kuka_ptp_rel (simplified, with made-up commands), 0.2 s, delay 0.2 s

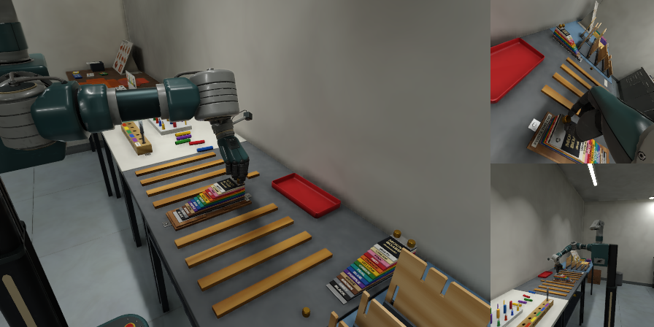R joints 93 17 -116 85 -99 100 -21, 543 -98 98, -1 -1 -100, -2 -100 1, 6, tips 13 31 125, 16 59 126, 6 45 75, -10 41 66, -21 40 60. Torso joints 766. Base. Camera 119 -808 598, 47 74 -47, 85 -53 0

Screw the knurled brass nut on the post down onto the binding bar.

PTP_REL {A1 0.00, A2 0.03, A3 0.01, A4 0.05, A5 -0.02, A6 -0.01, A7 0.02}
GRIP(10.3)
SET_thumb({thumb_x -8.9, thumb_y 3.0, thumb_z 0.1})
SET_index({index_x 9.3, index_y -1.5, index_z -0.1})
